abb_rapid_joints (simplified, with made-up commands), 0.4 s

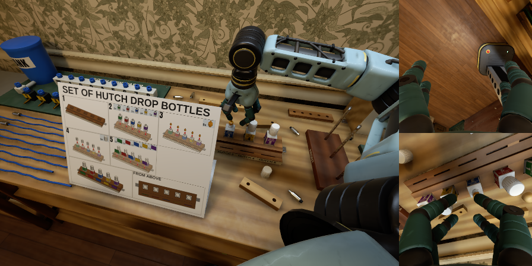R joints 112 78 -105 119 87 -96 14, 420 -358 140, 8 -17 -98, 90 44 0, 24, tips 19 -20 131, 19 20 131, -19 20 131, -19 -20 131. L joints 31 114 -13 119 -62 97 -69, 328 403 242, 0 0 -100, 0 -100 0, 112, tips 19 66 131, 19 -66 131, -19 -66 131, -19 66 131. Torso joints 679. Base. Head -30 48. Camera 120 -40 518, 58 -34 -74, -51 -86 0
T_ROB_R: MoveAbsJ [112.2,77.6,-104.8,118.7,86.8,-96.3,13.9], v10, fine, tool0;
T_ROB_R: g_MoveTo 24.3;
T_ROB_R: Set_thumb [18.6,-20.2,131.2];
T_ROB_R: Set_index [18.6,20.3,131.0];
T_ROB_R: Set_middle [-18.6,20.4,131.1];
T_ROB_R: Set_ring [-18.6,-20.1,130.9];
T_ROB_L: MoveAbsJ [31.3,114.5,-13.1,118.9,-61.7,96.7,-68.9], v10, fine, tool0;
T_ROB_L: g_MoveTo 111.7;
T_ROB_L: Set_thumb [18.6,66.1,131.1];
T_ROB_L: Set_index [18.6,-66.1,131.0];
T_ROB_L: Set_middle [-18.6,-66.1,131.0];
T_ROB_L: Set_ring [-18.6,66.1,131.0];
Set_torso [679.1];
Set_base [0.0,0.0,0.0];
Set_head [-30.4,47.5];

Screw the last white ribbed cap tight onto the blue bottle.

T_ROB_R: MoveAbsJ [110.0,82.3,-102.9,123.9,92.9,-91.4,-41.1], v100, fine, tool0;
T_ROB_R: g_MoveTo 24.2;
T_ROB_R: Set_thumb [18.4,-19.9,131.0];
T_ROB_R: Set_index [18.6,20.4,131.0];
T_ROB_R: Set_middle [-18.6,20.2,130.9];
T_ROB_L: MoveAbsJ [31.2,114.5,-13.1,118.9,-61.8,96.7,-68.9], v10, fine, tool0;
Set_base [-0.1,0.0,0.0];
